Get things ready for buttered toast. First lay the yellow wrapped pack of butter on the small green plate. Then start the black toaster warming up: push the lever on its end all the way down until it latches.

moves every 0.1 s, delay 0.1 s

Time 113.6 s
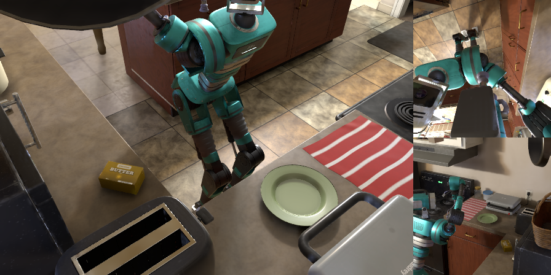C544 R497609483500600500421500439040e438599501

hold
R496503494500503500500
R489507485499508499500
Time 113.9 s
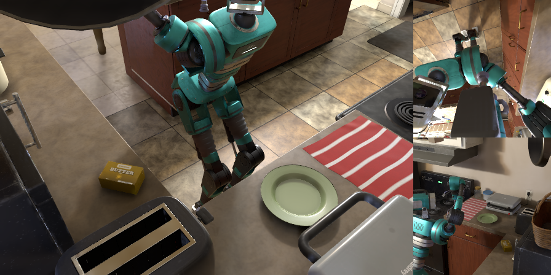C544 R497609483500600500420500440040e438599501

R481513475499512498500
R475517467499513498500
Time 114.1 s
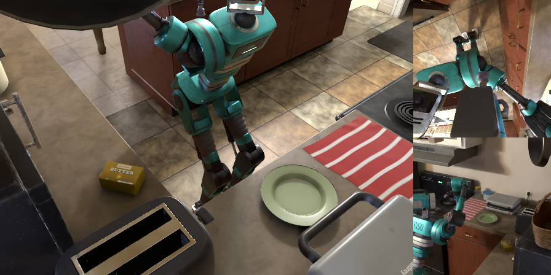C544 R494611478501600499416501446040e436600499

R472519462499514498500e483522488
R471520460498515499500e485521491
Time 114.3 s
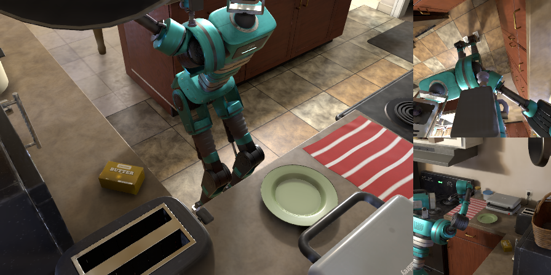C544 R488615470503600499411502455040e432605496

R470520460498515499500e486521491
R471520459498515498500e488519493
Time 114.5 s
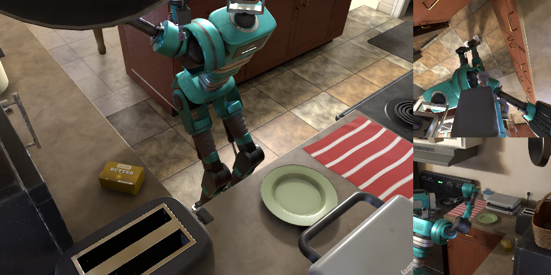C544 R481620461504600497406503466040e429610494

R471520459498516498500e492513500
R470520460498516499500e496504506
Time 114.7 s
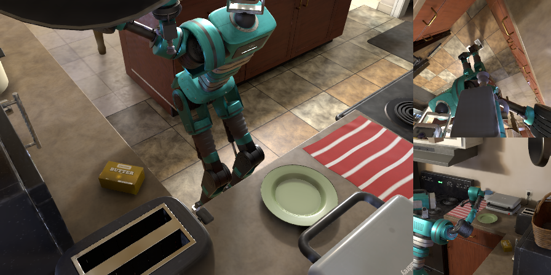C544 R475624452506600496403505477040e426615492

R470520460498516499500e497503503
R470520460498516499500e497507495
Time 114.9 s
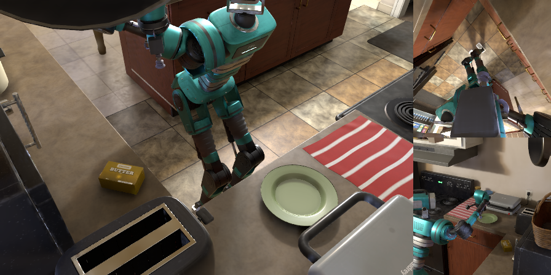C544 R468629443506600494401506489040e425616493

R470521459498516498500e498509491
R470521459498516498500
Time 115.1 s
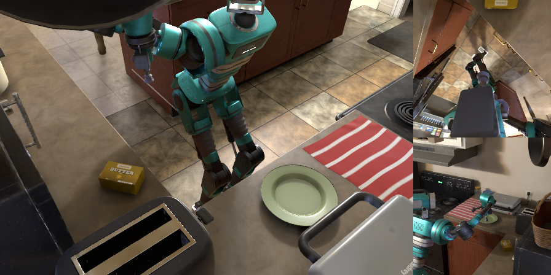C544 R461634434507599493400507501040e424618492

R471523460498516499500
R473525461498515499500
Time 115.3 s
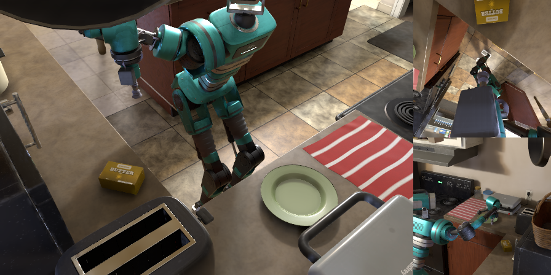C544 R455639425508599491401509513040e424620489

R476530463498514499500
R480535465498513499500
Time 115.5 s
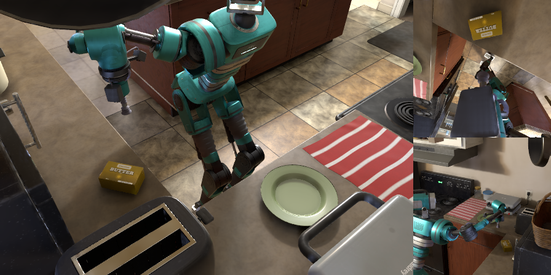C544 R449645417508599489404510524040e424622485

R486539469498511499500
R492543475498507500500e497522486
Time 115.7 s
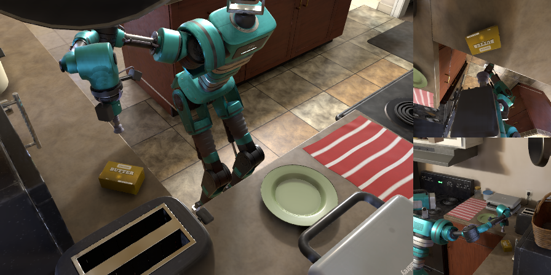C544 R445653409508599488406511533040e424626481

R496539482499503500500e498518489
R500529490499501500500e499510494
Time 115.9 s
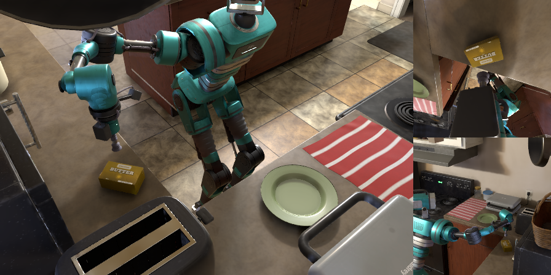C544 R444663404507599487408512537040e423630478

R502517496
R501506499
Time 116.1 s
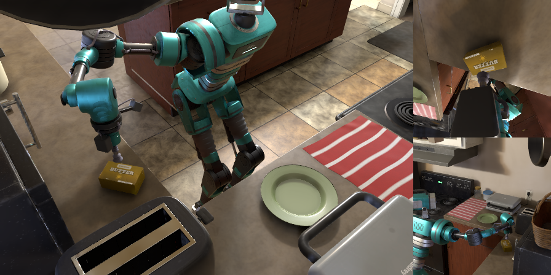C544 R444668403507599486408512537040e423633476

hold
R500500500
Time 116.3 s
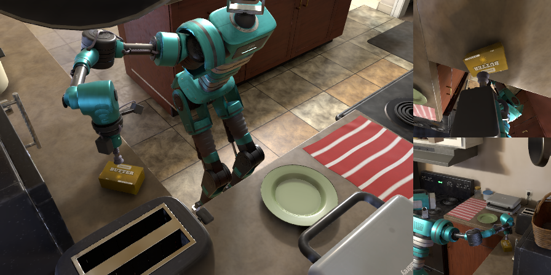C544 R444669403507599486408512537040e423633476

hold
R500507499
R499517499500500500460
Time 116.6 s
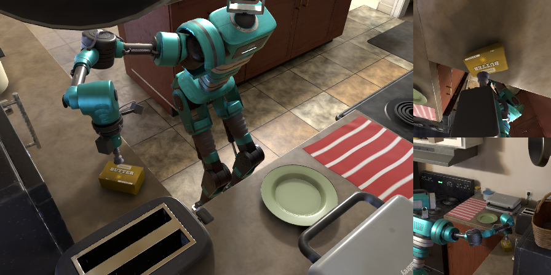C544 R444669402507599486408512537040e423633476

R499522499
R499520499
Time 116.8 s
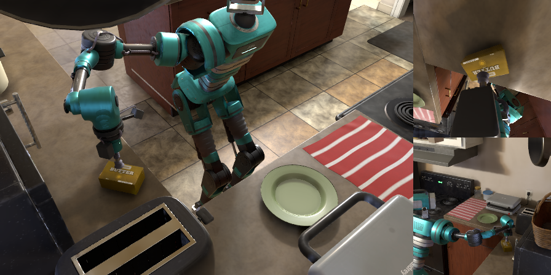C544 R444674402507599486408512537040e423634476

R500516500
R500512500
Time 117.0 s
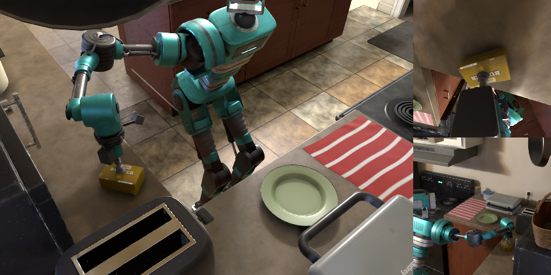C544 R444678402507599486408512537000e423635476

R500507500
hold
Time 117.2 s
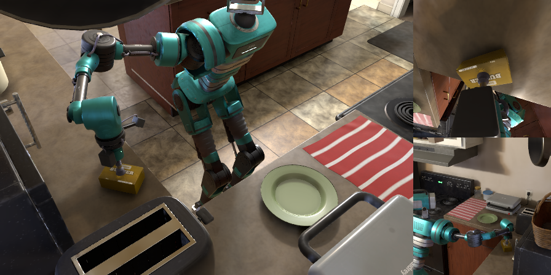C544 R444680402507599486408512537000e422635476

hold
R500492500
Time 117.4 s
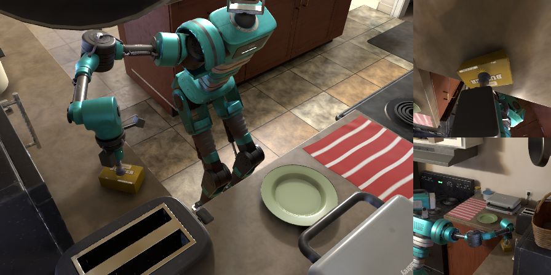C544 R444680402507599486408512537000e422635476

R502479500
R511466499
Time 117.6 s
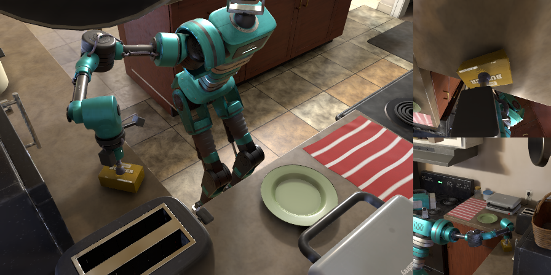C544 R444678402507599486408512537000e423635476

R523461498500499500500
R536471496500498500500
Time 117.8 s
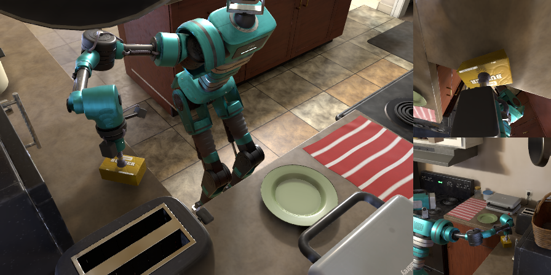C544 R448669402507599486408512537000e423634475

R546484495500497500500
R549493495500497500500e513511475
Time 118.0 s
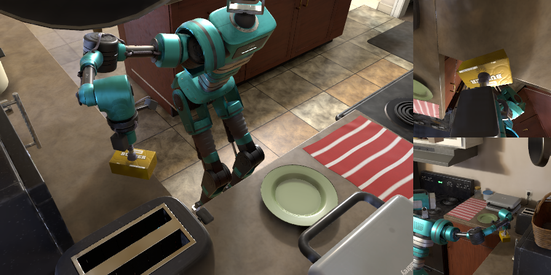C544 R457664401507599486407511535000e426633471

R548497495499497499500e515507476
R548498495499497499500e518489482
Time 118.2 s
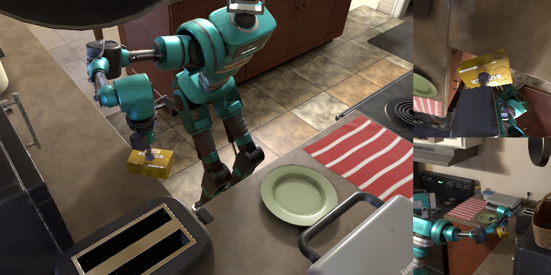C544 R468663400507599487406511533000e429636465

R549498495500497499500e523474485
R551498495499497499500e528469486
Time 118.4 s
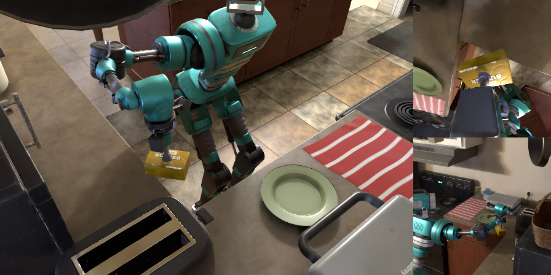C544 R478663399507599487406511531000e433633461

R552499494499496499500e531474485
R553498494499496499500e535477484
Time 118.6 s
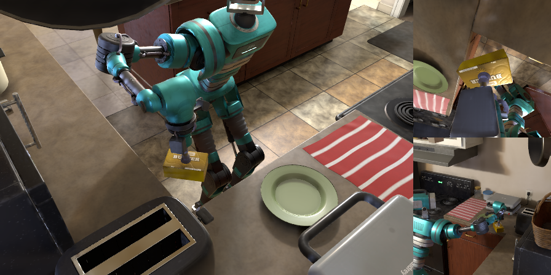C544 R489663397507599487405511529000e439626458

R554498495499496499500e538479485
R553498495499496499500e540482486
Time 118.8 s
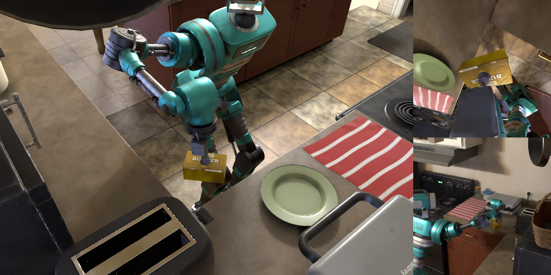C544 R501663396508599488404511526000e447621454

R553497494499496499500
R553497494499496499500
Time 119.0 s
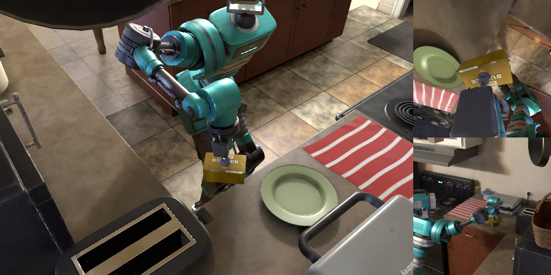C544 R513663395508599488403511523000e457617450

R553498495499496499500
R553498494499496499500
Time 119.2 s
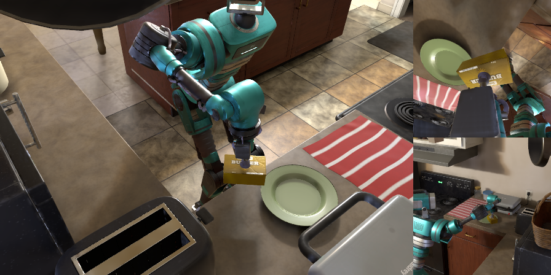C544 R525663394509599488403511521000e466615447

R553498494499497499500e544508487
R552501495499497499500e540517486
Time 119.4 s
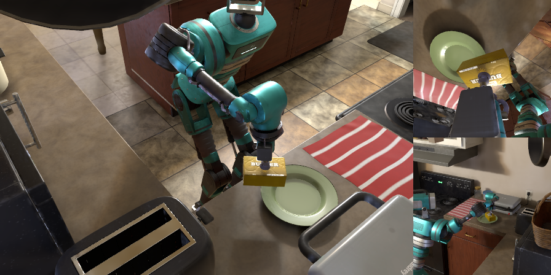C544 R537663393509599489402511518000e477615445

R548506495499497499500e540519488
R536511496499497499500e530517492
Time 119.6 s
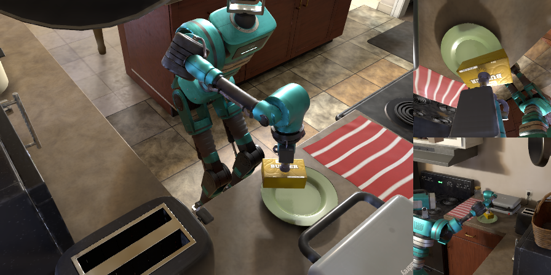C544 R548665392510599489402511516000e486619441

R520515497499497500500e516515494
R508510498
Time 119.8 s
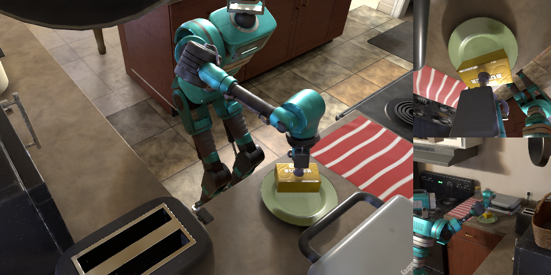C544 R555668391510599489402511514000e493623439

R502503500499499499500
hold
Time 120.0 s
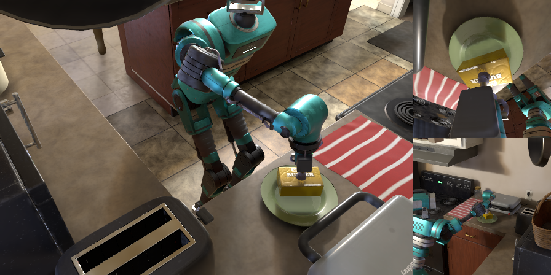C544 R556670391510599489402512513000e495625438

R500498500
hold
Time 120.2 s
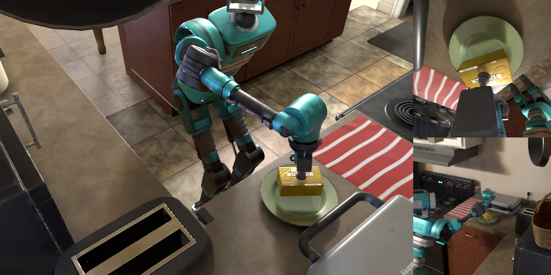C544 R556670391511599489402512512000e495625438

R501505499
R502513498
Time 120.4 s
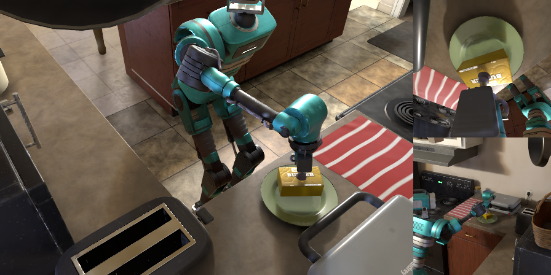C544 R556670391511599489402512512000e495625438

R502515498
R502511499
